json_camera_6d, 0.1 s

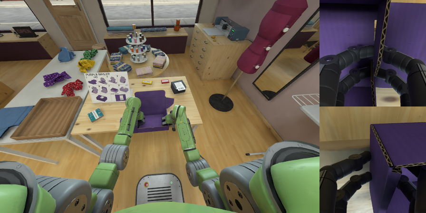R 64 127 851, -20 37 91, -98 1 -22, 23, tips 18 -8 144, 18 30 145, -18 27 145, -18 -8 144. L -163 130 855, 0 59 81, -100 7 -6, 0, tips 18 10 147, 18 -4 139, -18 -6 140, -18 7 140. Base. Camera 779, 0 -61 -79
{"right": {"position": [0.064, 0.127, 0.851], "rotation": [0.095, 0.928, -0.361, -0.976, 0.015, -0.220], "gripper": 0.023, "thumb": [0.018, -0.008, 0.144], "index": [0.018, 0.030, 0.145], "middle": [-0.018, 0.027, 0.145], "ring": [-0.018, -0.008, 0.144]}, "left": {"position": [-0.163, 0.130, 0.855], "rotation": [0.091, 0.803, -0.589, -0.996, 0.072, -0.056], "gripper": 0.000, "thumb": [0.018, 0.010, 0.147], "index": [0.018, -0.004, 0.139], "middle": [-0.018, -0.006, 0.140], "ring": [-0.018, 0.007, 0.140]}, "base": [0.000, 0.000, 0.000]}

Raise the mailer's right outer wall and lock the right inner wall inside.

{"right": {"position": [0.064, 0.126, 0.852], "rotation": [0.097, 0.927, -0.361, -0.975, 0.016, -0.222], "gripper": 0.000, "thumb": [0.018, 0.016, 0.129], "index": [0.018, -0.006, 0.130], "middle": [-0.018, -0.008, 0.129], "ring": [-0.018, 0.029, 0.117]}, "left": {"position": [-0.163, 0.138, 0.861], "rotation": [0.090, 0.791, -0.605, -0.996, 0.073, -0.053], "gripper": 0.000, "thumb": [0.019, -0.001, 0.142], "index": [0.018, 0.009, 0.132], "middle": [-0.018, 0.009, 0.133], "ring": [-0.018, -0.009, 0.133]}, "base": [0.000, 0.000, 0.000]}
